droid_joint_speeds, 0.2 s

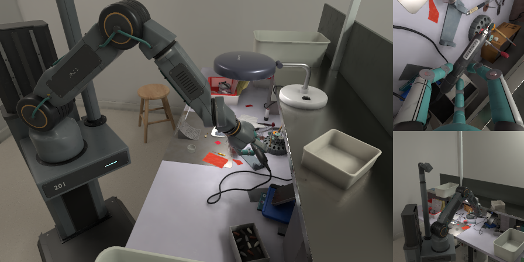R joints -42 44 98 83 26 -113, 487 520 124, 16 67 -73, 33 66 68, 32, tips 0 -20 150, 20 15 148, -21 15 149. Torso joints 493. Camera 903 -74 664, -65 52 -56, 62 78 0

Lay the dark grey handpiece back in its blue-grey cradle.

[-0.32, 0.19, -0.36, -1.62, -0.18, 1.53, 0.88, 0.000, 0.000, 0.000, 0.000, 0.000, 0.000, 0.000, 0.000, 0.000, 0.000]
